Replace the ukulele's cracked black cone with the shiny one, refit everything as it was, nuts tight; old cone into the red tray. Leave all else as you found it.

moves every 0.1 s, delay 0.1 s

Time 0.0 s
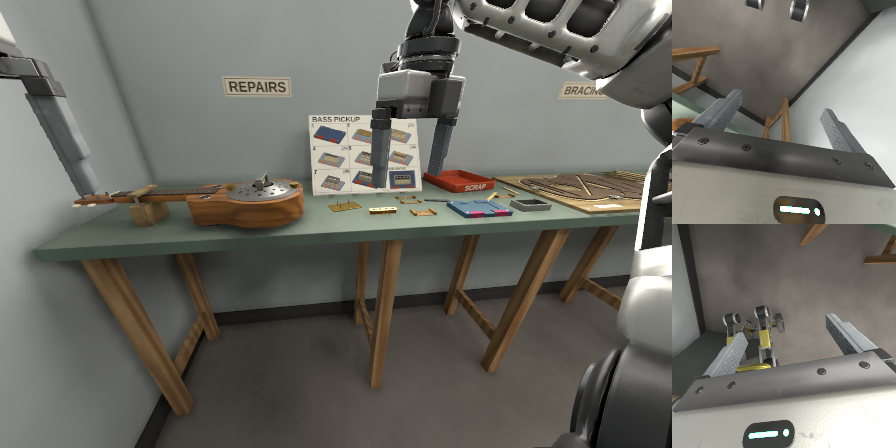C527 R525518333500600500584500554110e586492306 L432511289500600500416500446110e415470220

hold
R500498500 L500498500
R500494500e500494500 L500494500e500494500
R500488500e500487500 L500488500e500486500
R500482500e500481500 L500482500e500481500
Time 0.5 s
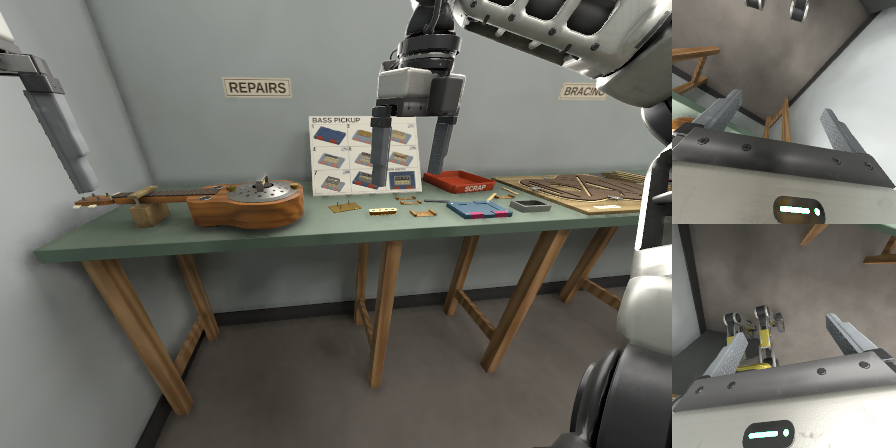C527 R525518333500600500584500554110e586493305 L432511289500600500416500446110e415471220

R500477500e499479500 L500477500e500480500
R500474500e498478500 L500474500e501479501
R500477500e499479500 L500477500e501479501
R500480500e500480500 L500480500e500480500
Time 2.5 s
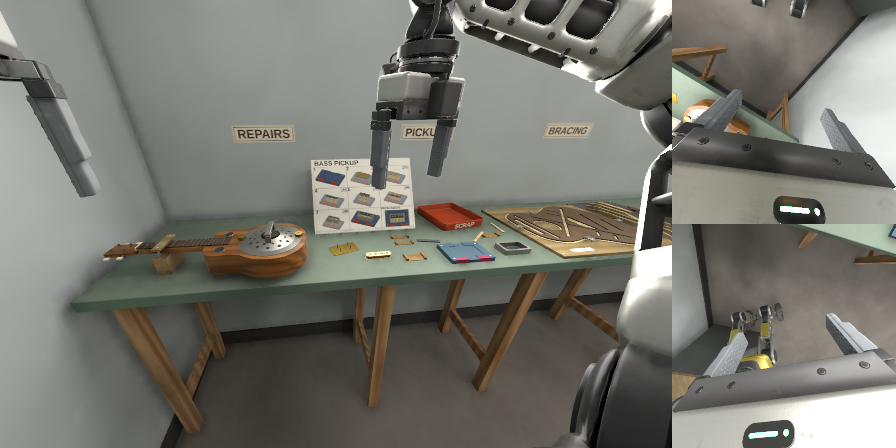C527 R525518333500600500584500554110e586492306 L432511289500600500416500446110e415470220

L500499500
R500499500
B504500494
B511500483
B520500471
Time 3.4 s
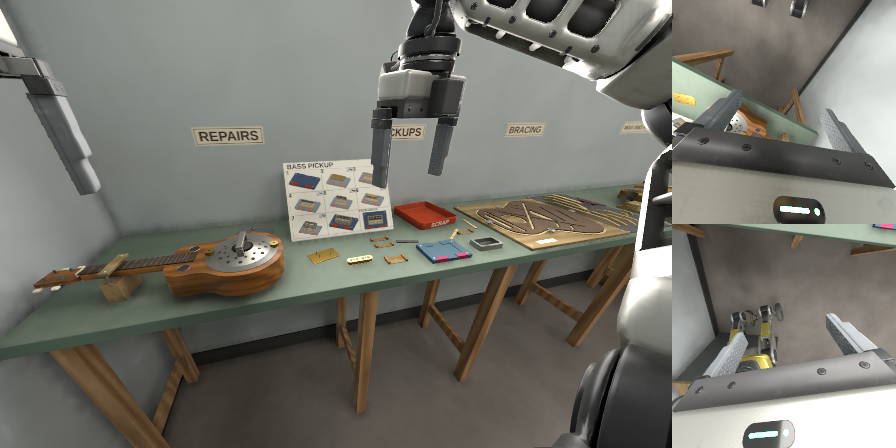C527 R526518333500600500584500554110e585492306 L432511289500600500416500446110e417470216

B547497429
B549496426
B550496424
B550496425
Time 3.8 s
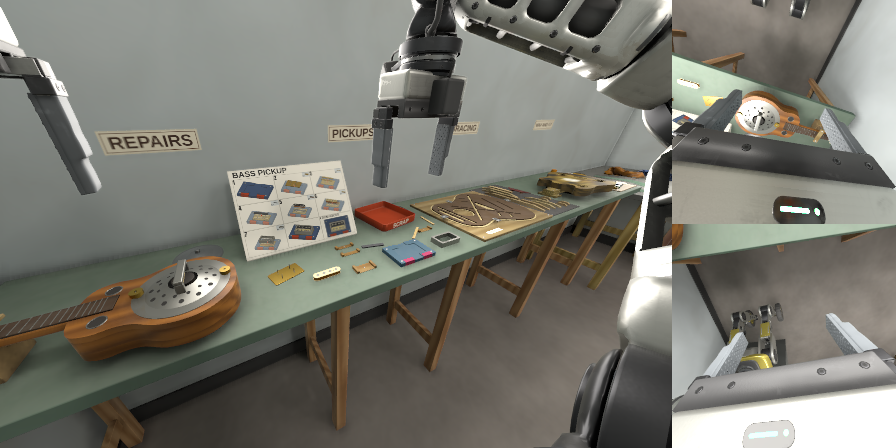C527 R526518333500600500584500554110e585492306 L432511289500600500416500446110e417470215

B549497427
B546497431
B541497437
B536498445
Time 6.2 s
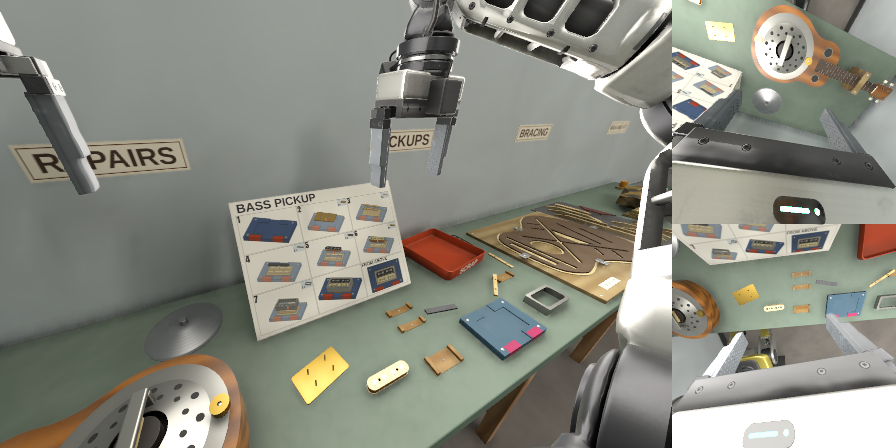C527 R525518333500600500584500554110e585492306 L432511289500600500416500446110e415470220

L499501501
hold
hold
hold
R499501500500502500497 L500501500500500500496
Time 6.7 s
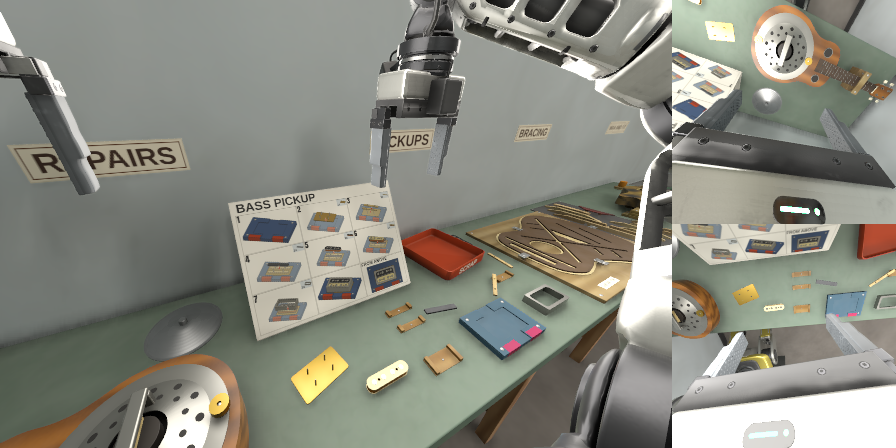C527 R525518333500600500584500554110e586492306 L432511289500600500416500446110e415470220

R495504496500509500500e498503504 L499507498
R488509492500520500494e496505507 L497515495500501500489
R480515488500533500500e494499504 L494527491e482508492
R474520484500544500493e491496505 L492538489500502500489e474514491
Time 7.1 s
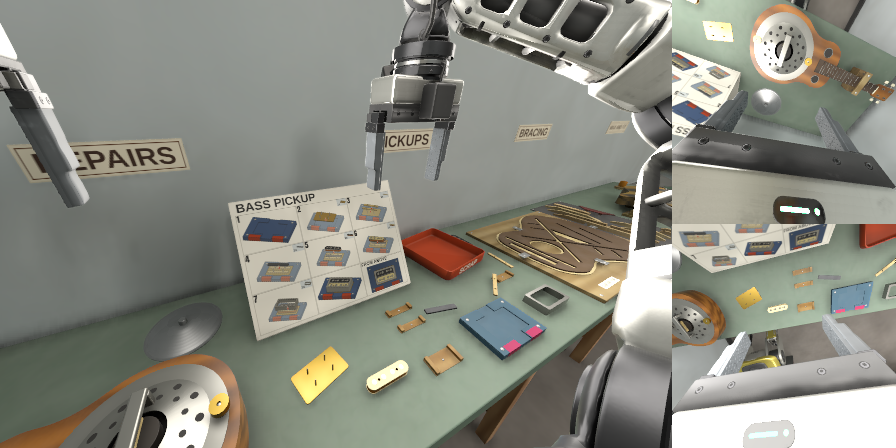C527 R523520331500600500591500541101e585493307 L431514288500600500416500446095e414471219

R471522481500550500500 L490544487500502500500e475515489
R470523481500553500493 L490546486500502500488e479513488
R470523481500553501500e483490504 L491545485500502500500e481513489
R471522481500552501494e481493507 L491545486500502500488e482514491
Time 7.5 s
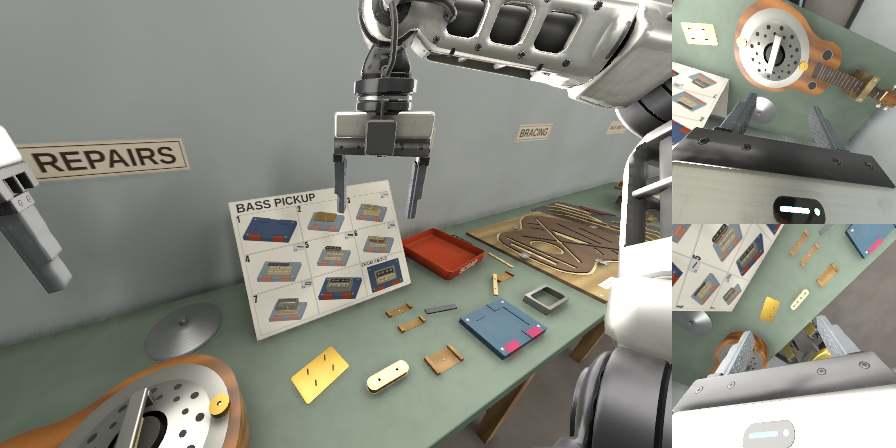C527 R511530324501600500595499470087e579488308 L427533282500600500414500449072e403477214

R471523482500551501500e479491505 L491545487500502500500e478520494
R471522481500551501493e476491505 L491544487500502500489e478523495
R470522480500552501500e472487501 L491544486500502500500e482521495
R470523481500553501494e468481494 L491545487500503500493e481524496
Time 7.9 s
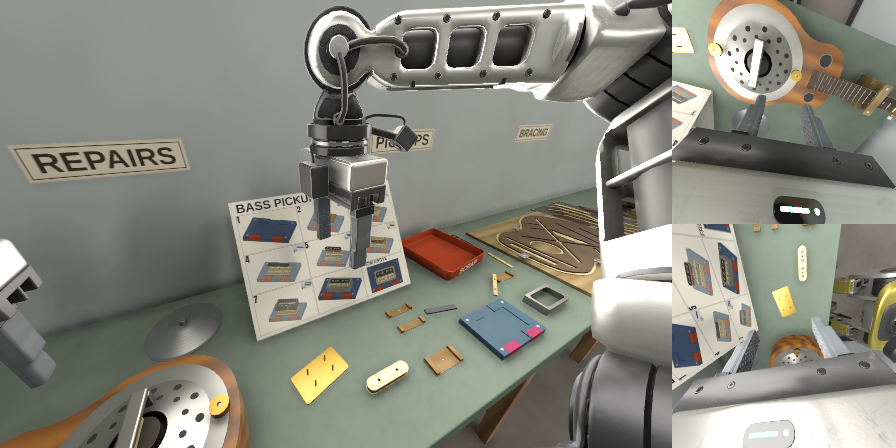C527 R498540315500600501546500411074e570485310 L423553276500600500413500451049e394485211

R471523481500553500500e465478490 L493543489e482525499
R471523482500552500493e464485495 L495539492500501500500e486522502
R470523482500552501500e463489495 L497531496500501500500e490518504
R470523481500553501493e459486487 L499523499e493515505
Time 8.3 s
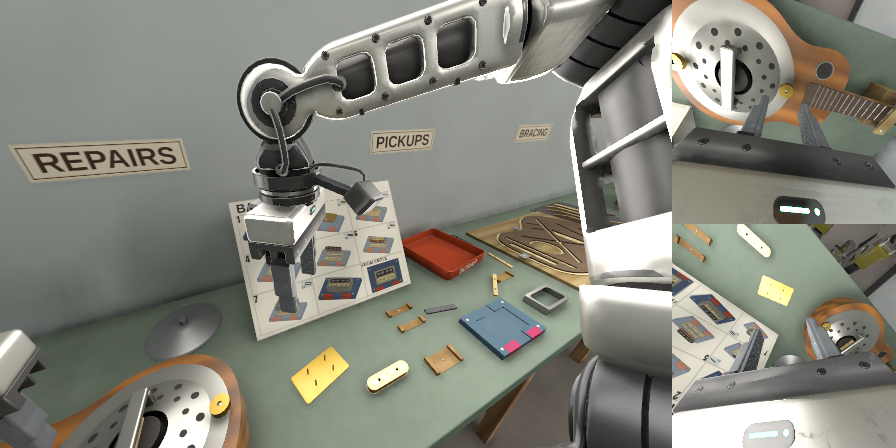C527 R485550307501600501469501405061e554477308 L420572271500600500411500454042e387495211

R470522481500553501500e459490488 L499513500500501500500e495511503
R471522481500552501500e459494488 L500505500500501500497
R471523482500552501494e459498488 L500501500500500500500
R471523482500552500500e458499484 L500500500
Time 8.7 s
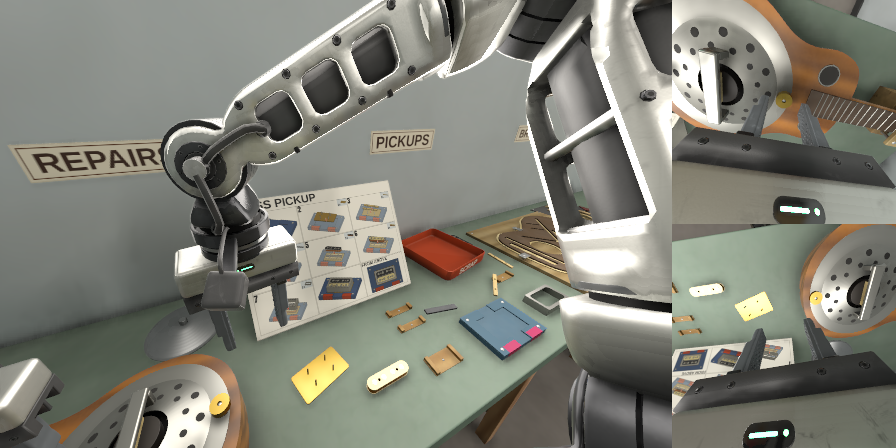C527 R471560298500600500410500456054e535472302 L420578271500600500411500455039e385500212

R475525484500553501494e461502486
R482528488500553501500e466503485 L500500500
R489527493500547501500e471502484
R495522497500537500500e478502485
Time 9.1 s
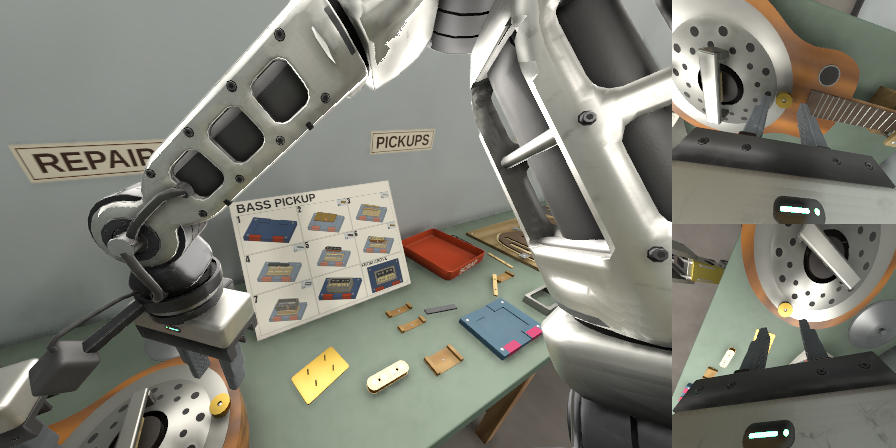C527 R461572291500600500406500534042e518473296 L420578271500600500411500455039e385500212

R498514499500523500500
R500506500500510500500
R500501500500502501497
R501500500500500500497
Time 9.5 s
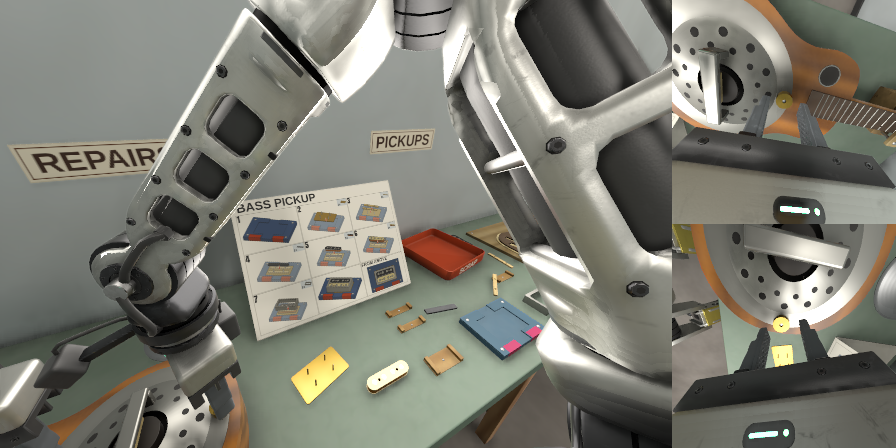C527 R459579290500600500425500567042e511474291 L420579271500600500411500455039e385500212

hold
R500500500
hold
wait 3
R500504499500499500497 L500504500500500500497
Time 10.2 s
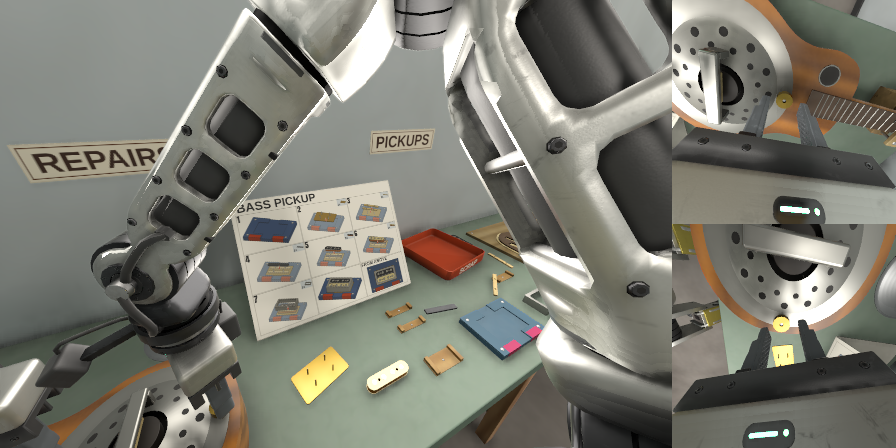C527 R459579290500600500426500567039e511474291 L420578271500600500411500455039e385500212

R500508498500499500495 L500508500
R501510498 L500510499
R501509499 L500509499
R500505499 L500506500
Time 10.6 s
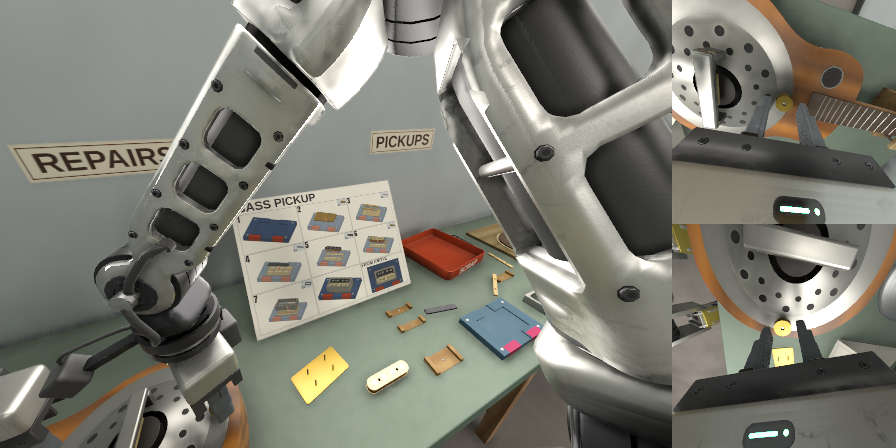C527 R459581290500600500425500566034e509475291 L420581271500600500411500455036e384501213

R500502500500500500466 L500503500500500500464e498505500
R500501500 Le498505500
hold
hold
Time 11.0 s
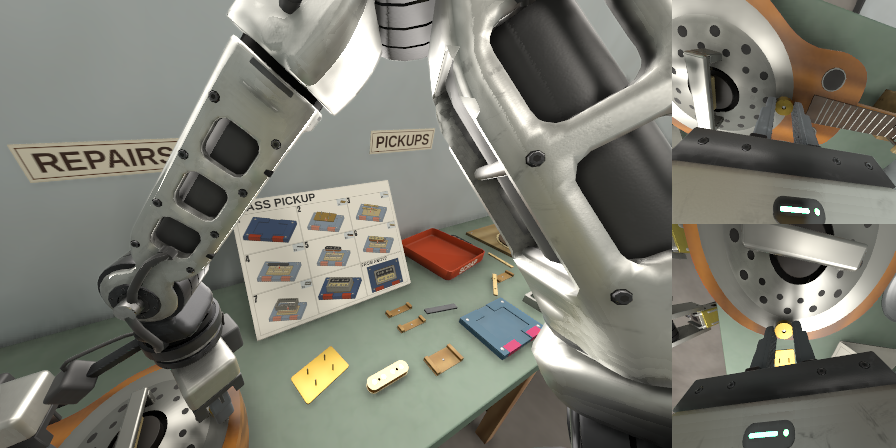C527 R459583289500600500425500566023e509475291 L420583271500600500411500455023e384503213

R500501501500497501500 L500500500500497500500
R500501501500482500500 L500500500500482500500
R500501500500465500500 L500500500500465500500
R500501500500452500500 L500500500500452500500e498503499
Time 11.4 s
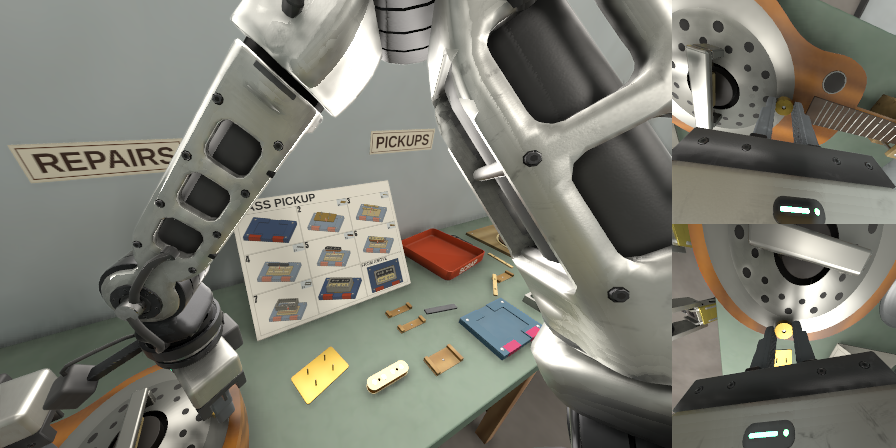C527 R459583289500600500418500557023e509476292 L420583271500600500416500445023e384503214

R500501500500444500500 L500500500500445500500
R500501500500441500500 L500500500500442500500
R500501500499441500500 L500500500500441500500e500501500
R500501500499441500500 L500500500500441500500
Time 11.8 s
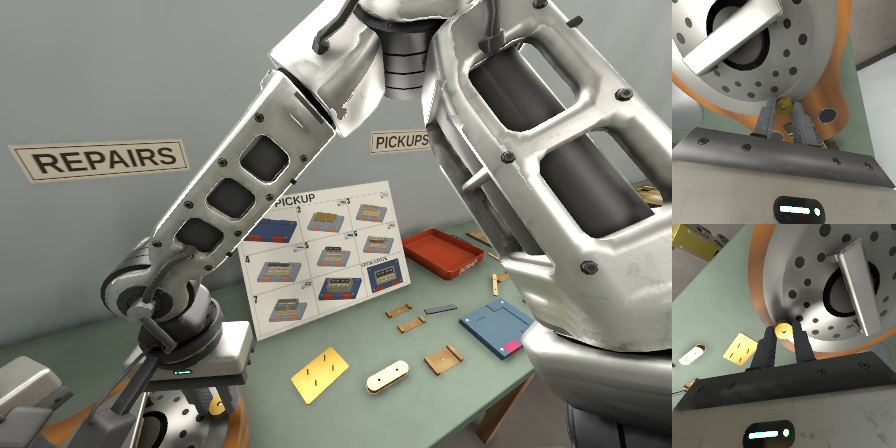C527 R459583289500600501402500481023e512481302 L420583271500600500481500402023e384503213

R500501500500440500500 L500500500500441500500
R500501500500440500500 L500500500500441500500
R500501500500441500500 L500500500500441500500e499503500
R500501500500441499500 L500500500500441500500
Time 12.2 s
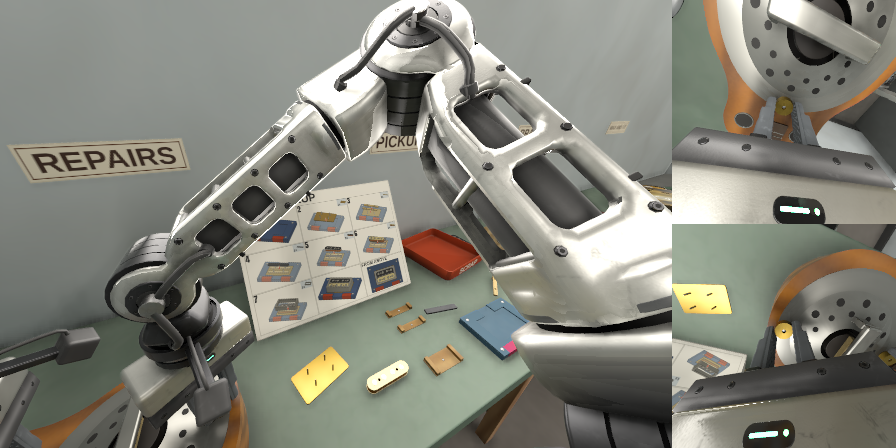C527 R459583289500600500453500411023e516488312 L420583271500600500565500424023e384502214

R500501500500440499500e503515513 L500500500500441500500
R500501500500440500500 L500500500500441500500e500501500
R500501500500441500500 L500500500500441500500
R500501500500441500500 L500500500500441500500
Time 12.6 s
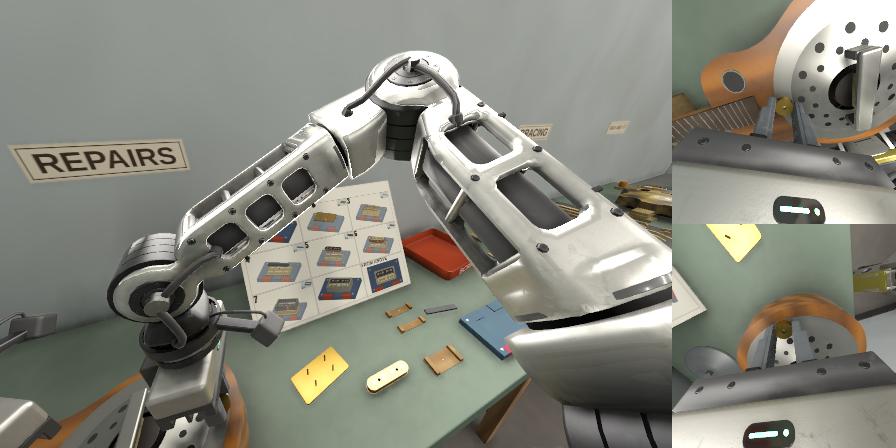C527 R459583289500600500540500408023e517495318 L420583271500600500600500503023e384503213

R500501500500441500500e501513508 L500500500500441500500e500499500
R500501500500441500500 L500500500500441500500e499502500
R500501500500440500500 L500500500500441500500
R500501500500440500500 L500500500500441500500e500500500
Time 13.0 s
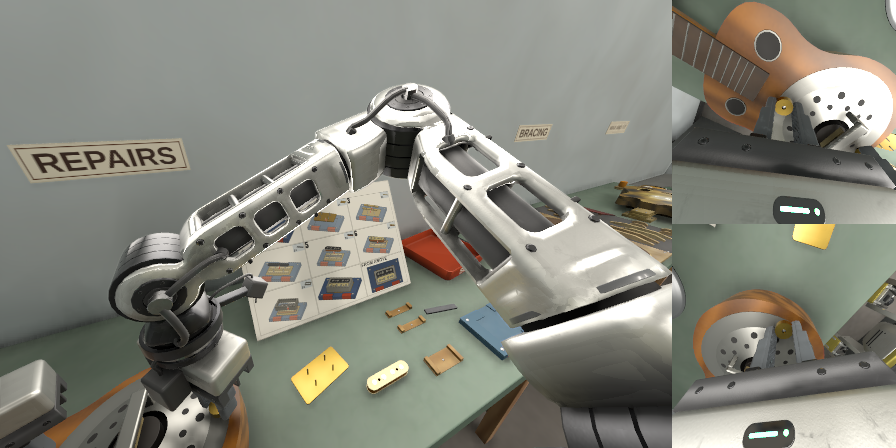C527 R459583289500600500597500474023e518501322 L420583271500600500560500580023e384503213

R500501500500441500500 L500500500500441500500e499503500
R500501500500441500500 L500500500500441500500
R500501500500444500500e500510504 L500500500500444500500
R500501500500459500500 L500500500500459500500
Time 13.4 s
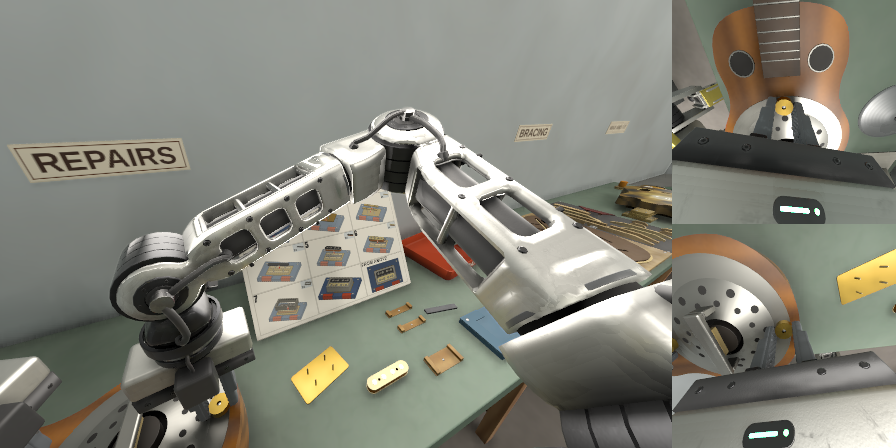C527 R459582289500600500580500559023e519507325 L420583271500600500475500597023e384503213

R500501500500476500511 L500500500500476500510
R500501500500489500500 L500500500500489500500
R500501500500496500500
hold
